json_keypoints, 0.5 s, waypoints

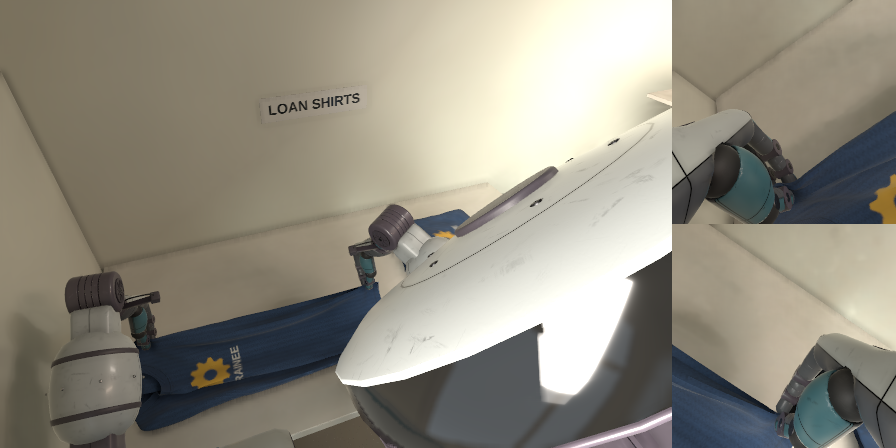R 675 -190 131, -21 1 -98, 98 -1 -21, 0, tips 20 51 151, 25 71 154, 6 68 153. L 679 390 131, -22 0 -97, -97 1 22, 0, tips 21 -53 151, 33 -69 154, 6 -69 153. Base. Camera -43 155 959, 74 -26 -62, -34 -94 -1
{"right": {"points": [700.4, -191.0, 248.7, 665.3, -189.8, 133.5, 684.9, -190.0, 129.3], "thumb": [19.6, 51.2, 150.9], "index": [25.0, 70.6, 153.5], "middle": [5.8, 68.1, 153.1]}, "left": {"points": [705.7, 390.3, 248.4, 669.0, 390.6, 133.6, 688.5, 390.3, 129.2], "thumb": [21.0, -52.7, 150.9], "index": [32.9, -68.6, 154.0], "middle": [6.4, -68.5, 153.2]}, "base": [0.0, 0.0, 0.000]}

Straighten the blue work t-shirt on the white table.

{"right": {"points": [812.5, -192.0, 169.7, 756.8, -190.9, 62.9, 775.3, -191.1, 55.2], "thumb": [26.7, 82.0, 136.1], "index": [29.4, 48.7, 144.2], "middle": [6.4, 58.8, 148.4]}, "left": {"points": [817.9, 388.4, 169.0, 760.8, 389.5, 63.0, 779.1, 389.3, 55.0], "thumb": [25.8, -82.1, 136.5], "index": [29.4, -46.1, 143.7], "middle": [6.8, -58.6, 148.3]}}
